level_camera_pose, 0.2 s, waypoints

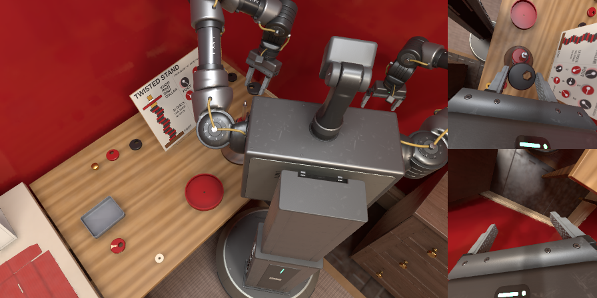R 629 1023 816, 0 100 0, -99 0 16, 110. L 105 854 769, -27 92 -29, -75 -1 66, 55. Base. Camera 1210, -1 86 51, 100 1 0
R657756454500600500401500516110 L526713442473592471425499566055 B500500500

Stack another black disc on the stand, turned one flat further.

L522713434475591468422500562045
